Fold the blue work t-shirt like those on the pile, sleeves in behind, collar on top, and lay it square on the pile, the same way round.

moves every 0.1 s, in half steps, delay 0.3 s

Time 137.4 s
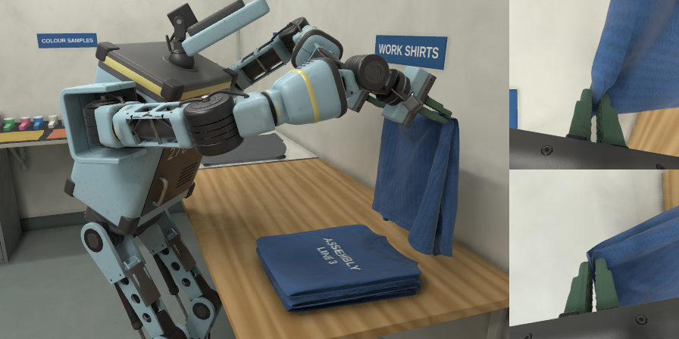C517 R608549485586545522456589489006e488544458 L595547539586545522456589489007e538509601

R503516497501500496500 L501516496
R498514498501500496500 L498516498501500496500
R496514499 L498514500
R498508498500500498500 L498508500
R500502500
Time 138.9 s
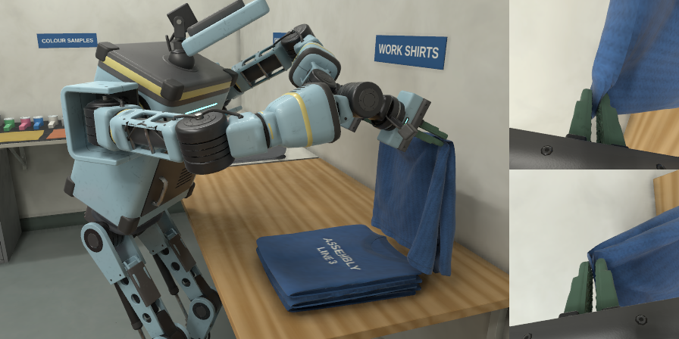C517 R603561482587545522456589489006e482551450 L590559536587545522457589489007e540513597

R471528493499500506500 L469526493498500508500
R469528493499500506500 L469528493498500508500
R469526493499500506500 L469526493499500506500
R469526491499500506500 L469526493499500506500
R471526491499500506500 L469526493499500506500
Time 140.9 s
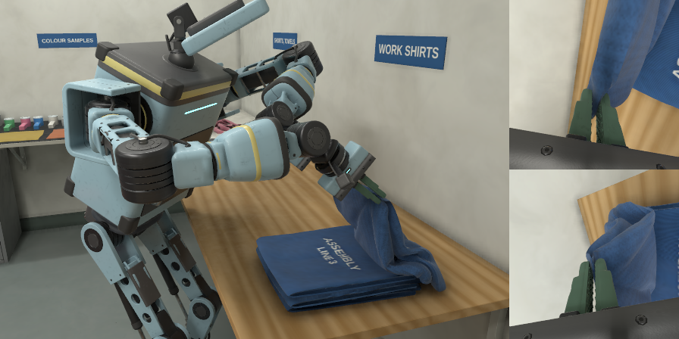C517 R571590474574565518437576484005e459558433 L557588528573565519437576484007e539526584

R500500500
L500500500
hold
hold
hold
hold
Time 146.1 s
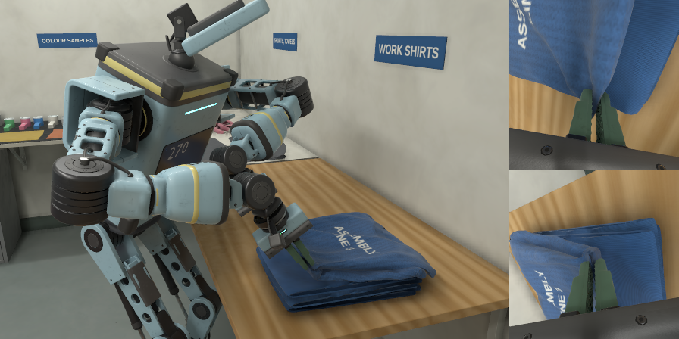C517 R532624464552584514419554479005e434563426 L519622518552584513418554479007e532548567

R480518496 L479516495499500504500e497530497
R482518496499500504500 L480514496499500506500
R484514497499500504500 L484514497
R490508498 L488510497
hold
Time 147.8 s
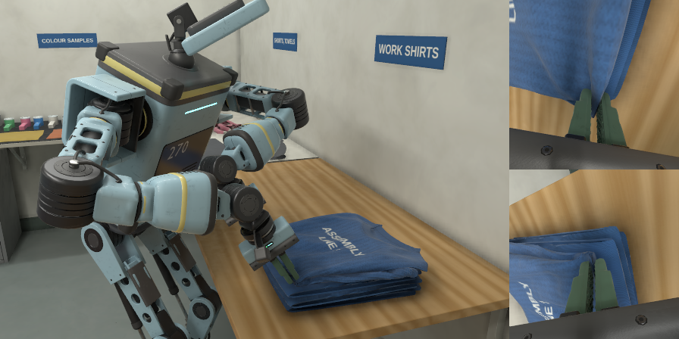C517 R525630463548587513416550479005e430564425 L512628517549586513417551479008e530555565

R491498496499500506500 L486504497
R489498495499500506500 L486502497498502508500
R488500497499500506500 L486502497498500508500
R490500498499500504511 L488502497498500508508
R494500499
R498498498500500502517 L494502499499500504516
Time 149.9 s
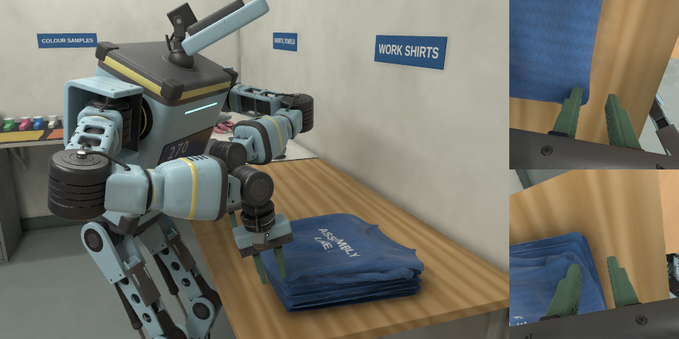C517 R514627460517598505405518476038e435559426 L500625513516599504404517476028e536559572

R510436502495500513507 L514436503497500512507
R512442503498500510500 L517440506498500508500
R512454503499500504506 L517448508499500504506
R514458503500500502500 L520450511
R516456503500500502508 L524448513500500502508
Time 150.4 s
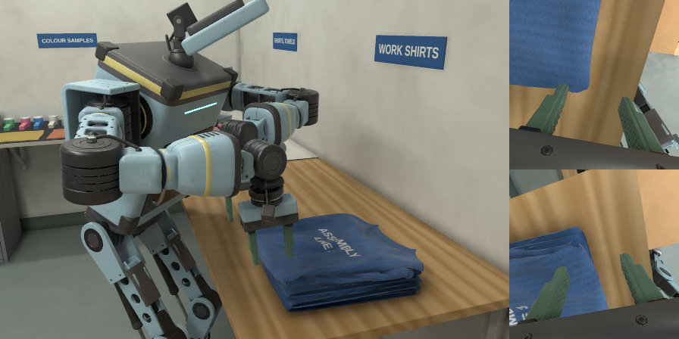C517 R515613460505600501403506476061e442553427 L501611514505600501403505476061e540553578

R521454507500500502500 L533446520
R524454510500500502508 L540446523500500502508
R530456511500500502500e532476511 L545448527
R532458511500500502507e534474514 L549452529502500502507
R536460512 L557456531
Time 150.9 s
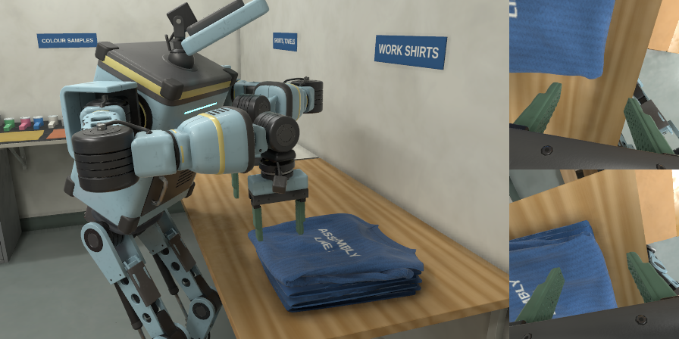C517 R519601461503600501403503476081e448549429 L508597518503600500403502476081e544546585

R540460513500500502508 L560458534500500502507
R542468515 L564466537
R544468516500500502506 L567468540500500500506
R544472516 L567474540
R542478515500500502504 L564480537500498502505
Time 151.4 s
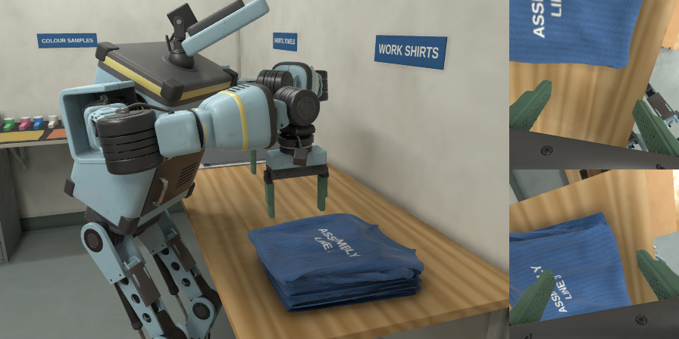C517 R529590464501600501403501476098e459543434 L522585526500600500403500476097e549542598

R538482515 L558484533
R534486512 L553488530
R526488510 L542490524
R519492506 L529494517
L514498509
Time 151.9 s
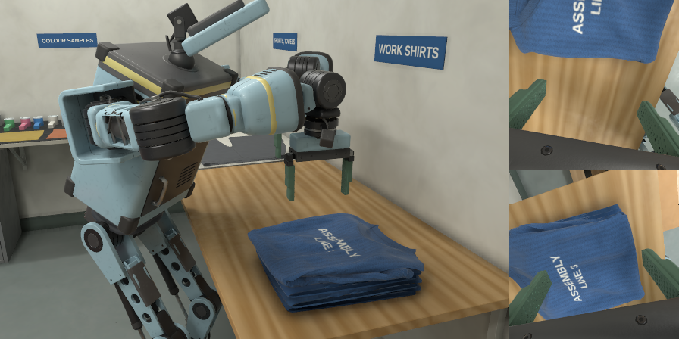C517 R540583469500600501403500476108e470540441 L538579536499600499403499475108e552541611

R502500500
hold
hold
hold
B500500501
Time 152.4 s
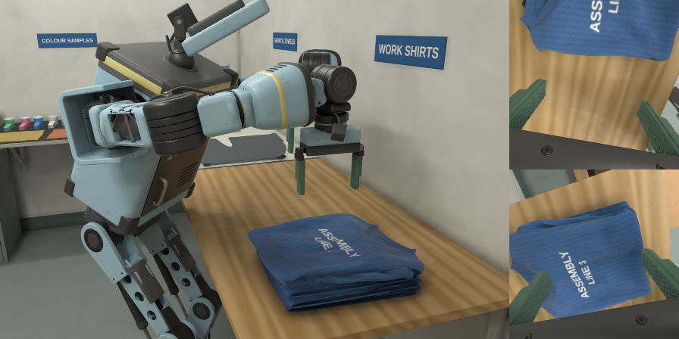C517 R543582470500600500403500476108e472539443 L544577540499600499403499475108e553541614

B503502510
B508505527
B513509545
B516511557
B518512562
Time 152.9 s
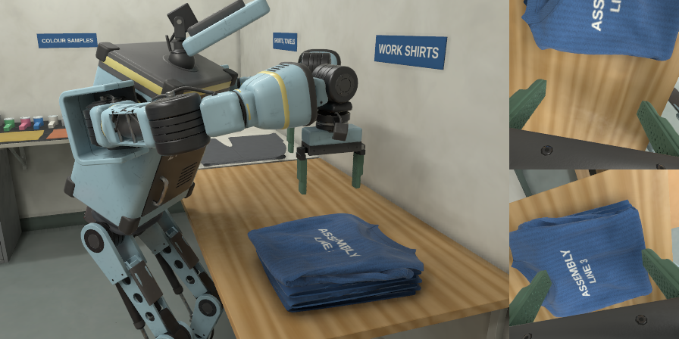C517 R547582473500600501404500472108e478539444 L545577543500600499404500472108e553541618

B517511560
B514510550
B510507534
B505503516
hold
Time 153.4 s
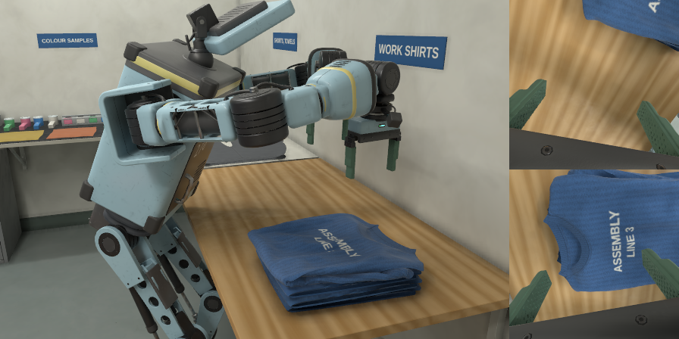C517 R576582503499600500412500453108e514539459 L560578571499600499412499452108e550541645

hold
hold
hold
hold
hold
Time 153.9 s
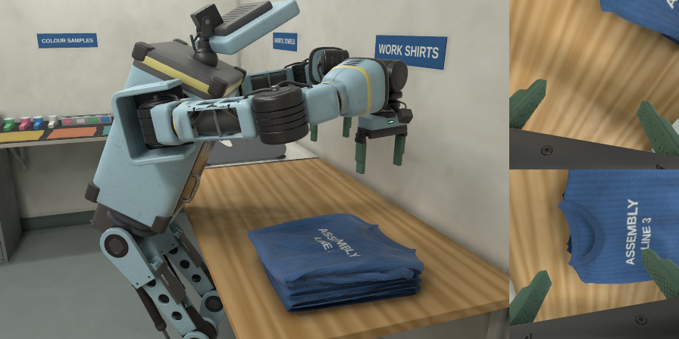C517 R579582507500600500413500450108e518539462 L560577574500600499413499450108e549541648

hold
R501504496 L500504498496496501500
R503510495500502500497 L502510498491492504500
R506514493500504500500 L502514498488490506500
R506516493 L502514498488488506495
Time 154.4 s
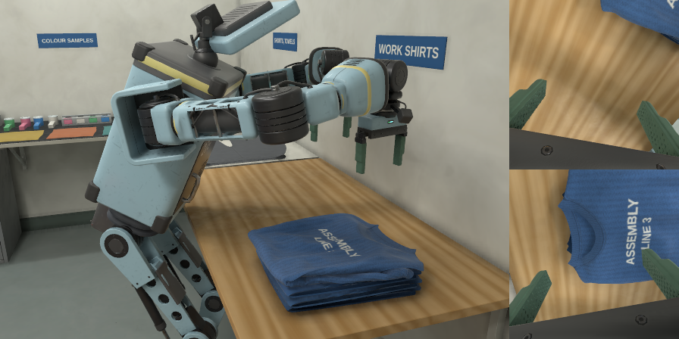C517 R579582507500600500413500450108e518539462 L561578574499600498414498449108e549542649

R506516491500502500496 L503516497487486505500
R507518489500504500492 L503518497484486507496
R507518489500504500500 L503518497484484507500
R506520491500504500495 L503520495484484509497
R507520489500504500500 L504522493482484508500
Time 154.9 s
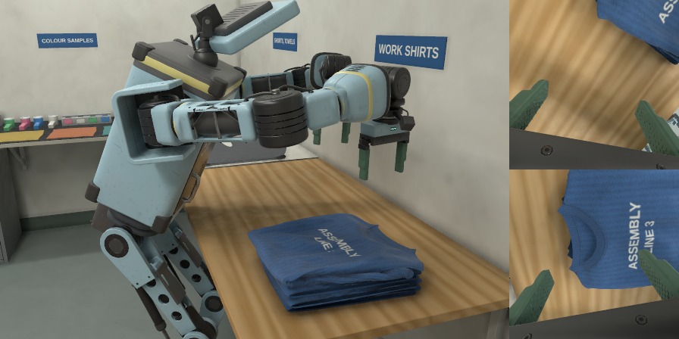C517 R581587505500600500412500453097e518542461 L562582574495599485421487440099e549547654

R509522488500504500495 L504524493482482508496
R509522488500504500500 L504524493482482508500
R509524488500504500495 L504526493480482508496
R507524487500504500500 L506528493480480508500
R507524487500506500495 L506528491479480510496
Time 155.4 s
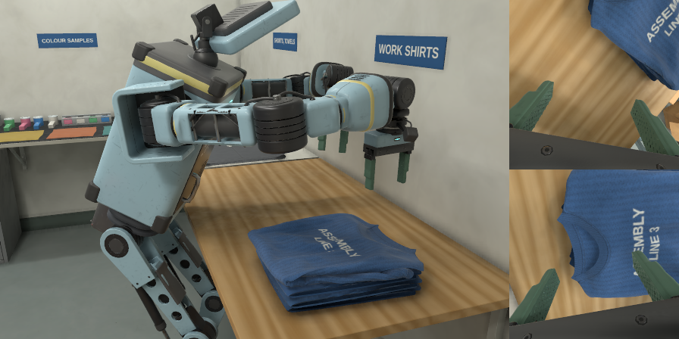C517 R583592502499600500410500456087e518544461 L562588572492595469432471432092e547555661

R509524486 L505528489477480509500
R509526486500504500495 L505530489477480509496
R509526488500506500500 L507532489479480510500
R509526486500506498494 L507532489479478510495
R509526486500504498500 L505532487477478509500
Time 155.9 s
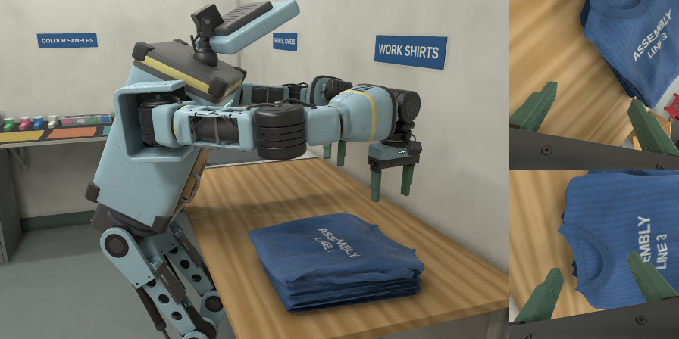C517 R585599498499600500408500460072e518548460 L564596569492586449448453429080e543566668

R509526486500504500495 L505534487477480509496e478536524
R509524486500506500500 L507534487477480509500e479534520
R509524486500506500495 L507534487477478509496
R509526486498504500500 L507534487479480510500
R509526488498504500495 L507534485479480510497
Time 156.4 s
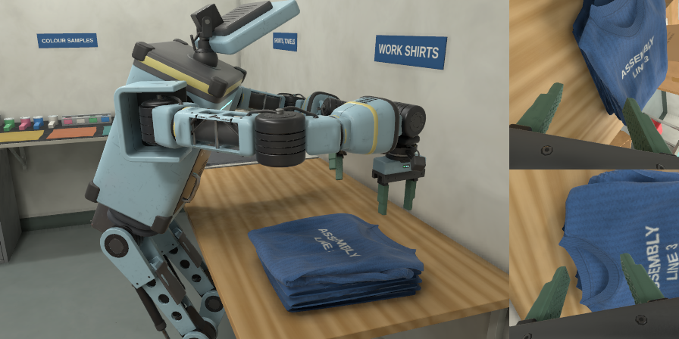C517 R588606494500600501406500465061e518551460 L566604566496573431467434432071e538575674

R509524488500504500500 L507534485480480508500
R507524487500504500496 L507534487480480508496
R507524487500504500500 L507534487480482508500
R507522489500506500495 L507534487482482508497
R508520490 L507532487482482508500
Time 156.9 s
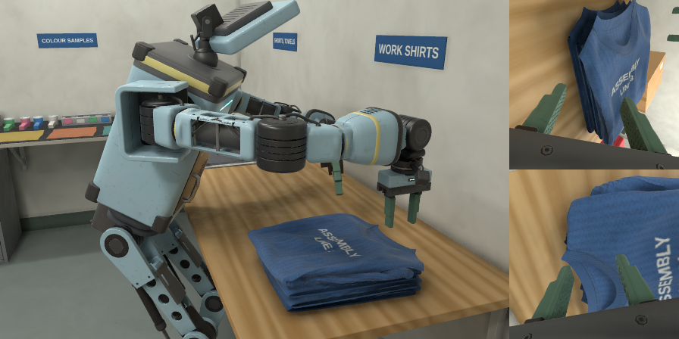C517 R590612491500600500405500468047e519554461 L568614562505558419485420442060e532586676

R508520490500504500497 L507530487482484508497
R507520487500504500500 L505530487484484507500
R507518489500504500497 L505530489486484507500
R506516491 L505528489487486505500
R506516493500502498497 L506526491487488505496
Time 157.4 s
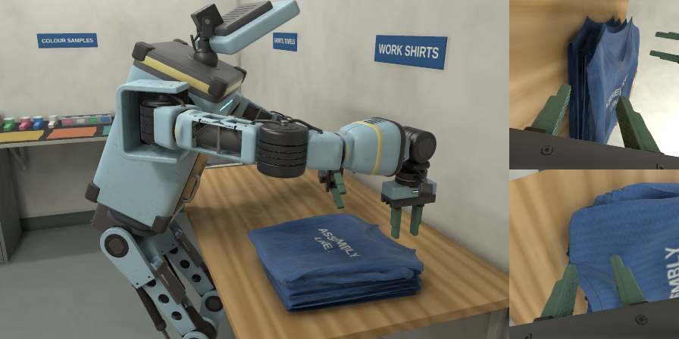C517 R592618488500600500404500472039e519557462 L570622559515545412499411455054e527595676

R504514493 L504522491488488506500
R504512493500504500500 L504520493489490504500
L501512494493494503500
hold
R500500500
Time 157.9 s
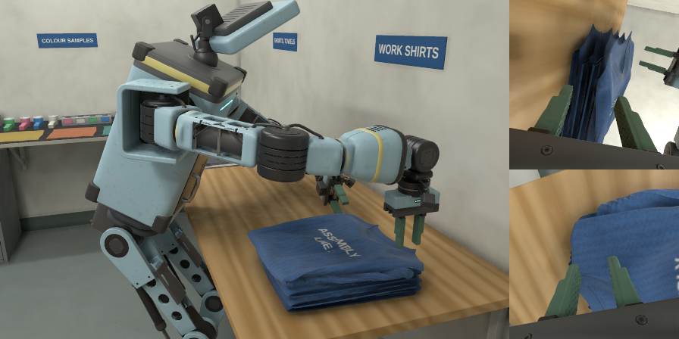C517 R593622485500600500403500475033e519559463 L571629556523535409508406466050e522602674

hold
hold
R500502500 L503500497
R500504500 L504500491
R500508500 L503500484
R502510500 L504500482
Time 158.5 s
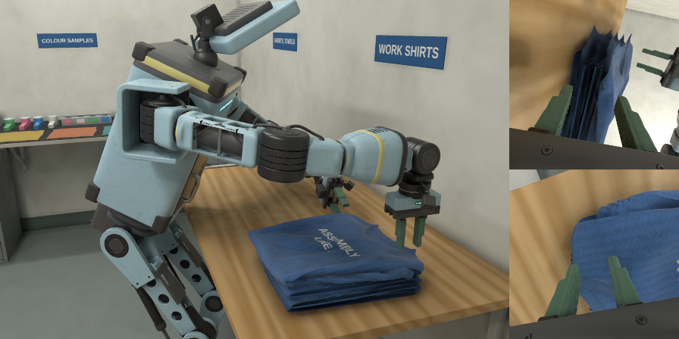C517 R593623485500600500403500475033e520559463 L571629556523534409509406467050e522603673

R502510500 L504500480
R502510498 L504500480
R500510498 L505500479
R500512500 L505500479
R500512500 L505500479
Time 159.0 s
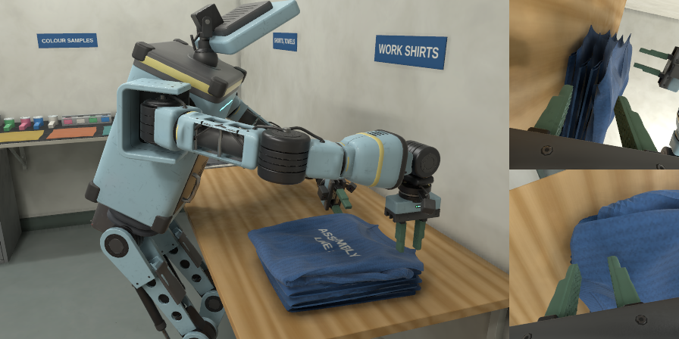C517 R593625485500600500403500475033e520560463 L572629551523534409509406467050e524604669

R500512500 L503500478
R500510498 L504500480
R502510498 L504500482
R502508498 L503500484
R500506500 L503502488
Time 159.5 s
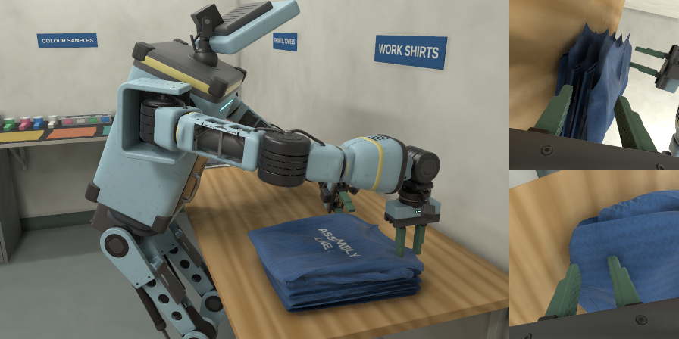C517 R593628485500600500403500475033e520561464 L573629545523534409509406467050e525606663

L501500494500500498500
L500500498
hold
L500500500500500500485
hold
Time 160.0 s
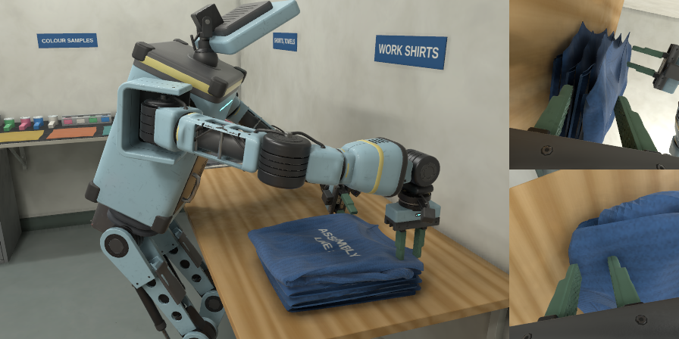C517 R594629485500600500403500475033e520562464 L574629543524534409508406467050e526606661

hold
hold
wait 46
L500500500500500500490
L500500500500500500490
L500498500500500500490
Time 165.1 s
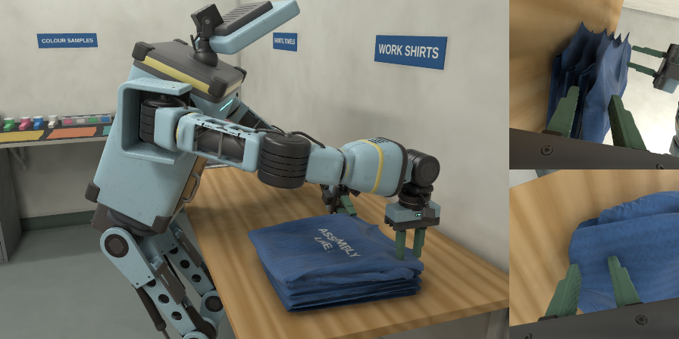C517 R594629485500600500403500475033e520562464 L574629543524534409508406467035e526606661

hold
hold
hold
L500500500500500500491
hold
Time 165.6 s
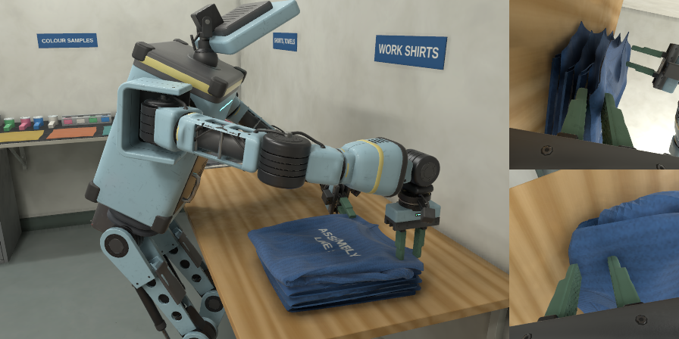C517 R594629485500600500403500475033e520562464 L574629543524534409508406467017e526606661

hold
hold
hold
hold
L500498500
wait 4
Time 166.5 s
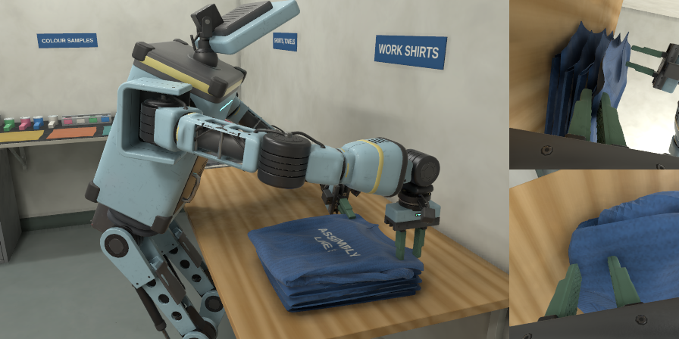C517 R594629485500600500403500475033e520562464 L574629543524534409508406467008e526606661

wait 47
R500504500
R500512500
R500518500
R500520500
R500520500
R500520500
R502516500
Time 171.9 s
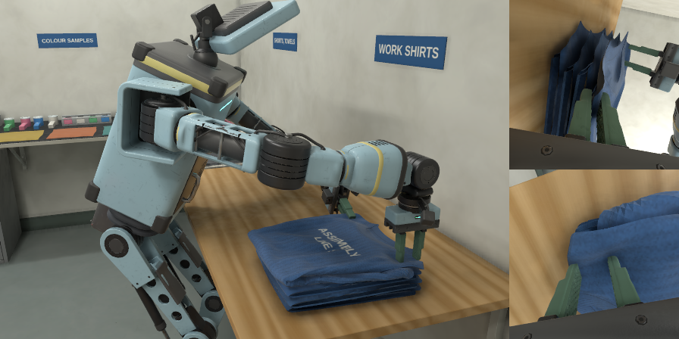C517 R594632485500600500403500475033e520563464 L574629543524534409508406467008e526606661

R502512500
R500508500
hold
R500506500
hold
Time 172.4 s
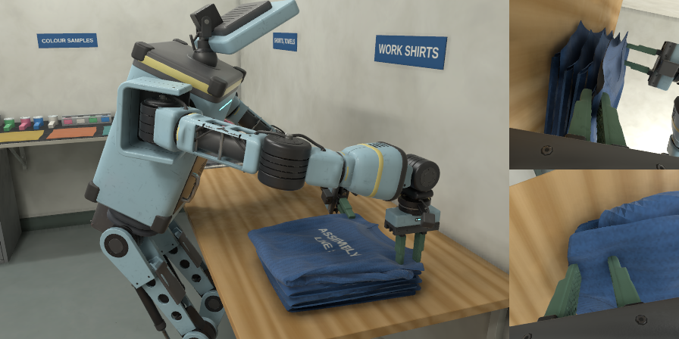C517 R594632485499600500403499475033e521564465 L574629543524534409508406467008e526606661

R500504500 L502500500
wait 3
R500506500500500500494
R498506500
R496504499500500500494
R494504499
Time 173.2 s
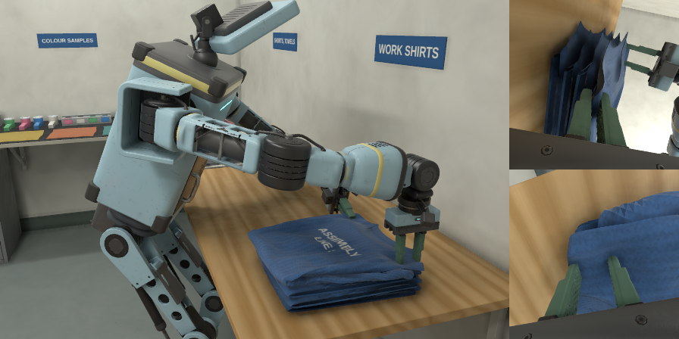C517 R594632485500600500403500475033e520563465 L574629543524534409508406467008e526606661

R494504499500500500495
R494504499
R494504499500500500496
R492506498
R494504499500500500496
